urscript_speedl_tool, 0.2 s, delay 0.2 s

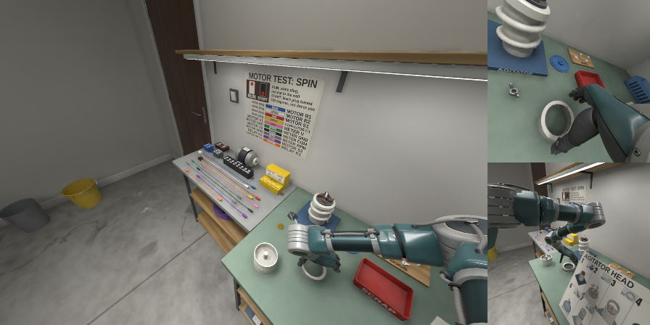R 265 651 282, 1 100 0, 99 -1 10, 96, tips 15 -11 123, 21 106 124, 4 106 125, -13 106 121, -28 103 103. Base. Head 0 35. Camera 708, 0 58 82, 100 0 0

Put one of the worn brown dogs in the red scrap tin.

speedl(in_tool([0.000, 0.000, 0.000, 0.00, 0.00, 0.00]), a=5)
rq_move(17)
set_thumb([0.000, 0.000, 0.000])
set_index([-0.015, -0.001, 0.001])
set_middle([0.000, -0.170, -0.035])
set_ring([0.000, -0.116, -0.005])
set_little([0.005, -0.063, 0.025])
set_base([0.000, 0.000, 0.00])
set_head([0.00, 0.00])
